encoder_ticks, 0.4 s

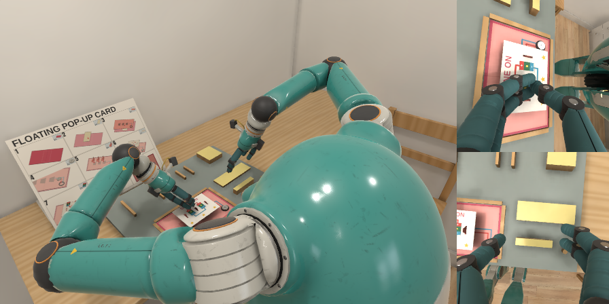R joints 89 72 -74 140 -112 80 -7, 390 -168 964, 39 4 -92, 14 -99 2, 80, tips 0 -49 146, 12 48 147, -12 48 146. L joints 67 46 -50 97 -74 84 -114, 393 46 922, -37 -49 -79, -91 0 42, 0, tips 0 5 145, 12 -4 146, -12 -4 146. Torso joints 472. Base. Camera -159 411 1528, 60 -58 -55, -71 -70 -3
3059,2865,1209,3644,779,2960,1972,80,0,-49,146,12,48,147,-12,48,146,2811,2572,1477,3153,1211,3005,746,0,0,5,145,12,-4,146,-12,-4,146,472,0,0,2048

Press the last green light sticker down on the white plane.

3035,2942,1218,3678,758,2929,1937,80,0,-49,146,12,48,147,-12,48,146,2812,2567,1475,3152,1207,3002,749,0,0,2,144,12,-3,146,-12,-3,146,472,0,0,2048
